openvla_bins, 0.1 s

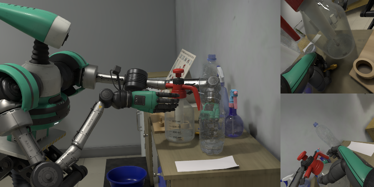R 95 8 1314, 73 -3 68, 68 12 -72, 79, tips 15 0 125, 21 94 125, 4 94 125, -13 95 122, -27 96 107. L 254 173 1413, 4 98 18, 39 -18 90, 0, tips 18 -35 106, 19 -54 107, 6 -44 65, -10 -41 58, -21 -40 53. Base. Camera 1331, -5 -98 -21

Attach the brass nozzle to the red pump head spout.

128 128 128 128 128 128 211 128 128 128 128 128 128 128 128 128 128 128 128 128 128 128 127 126 128 128 128 128 0 128 128 128 128 128 128 128 128 128 128 128 128 128 127 127 128 128 128
